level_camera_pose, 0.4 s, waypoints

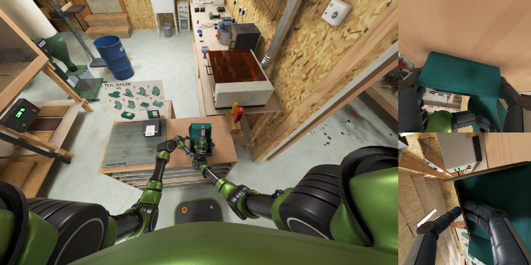R 24 751 497, 4 4 100, -14 99 -3, 5, tips 0 -13 146, 12 7 146, -12 10 146. L -46 851 409, 70 71 7, -17 7 98, 120, tips 0 68 146, 12 -68 146, -12 -70 146. Base. Camera 1761, 0 85 53, 100 0 0
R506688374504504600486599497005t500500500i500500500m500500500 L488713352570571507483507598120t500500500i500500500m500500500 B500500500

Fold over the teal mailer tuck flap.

R507681354504531595486594470035t500484499i500517501m500513501 L488713352571571507483507598105t500476505i500518505m500521505
